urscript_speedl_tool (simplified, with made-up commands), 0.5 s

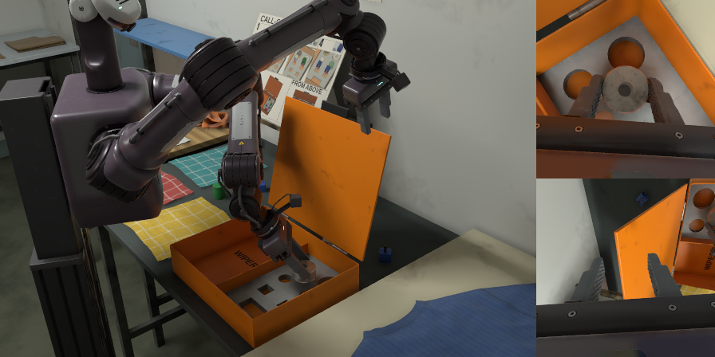R 198 461 1157, 17 93 34, -75 34 -56, 50. L 37 794 1120, 57 82 -2, -3 0 -100, 53. Base. Camera 1646, -2 45 89, 100 6 0

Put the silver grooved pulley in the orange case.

right: speedl(in_tool([0.000, 0.000, 0.000, 0.00, 0.00, 0.00]), a=5)
right: rq_move(140)
left: speedl(in_tool([0.041, -0.002, 0.052, 0.00, 0.00, 0.00]), a=5)
left: rq_move(142)
set_base([0.000, 0.000, 0.000])
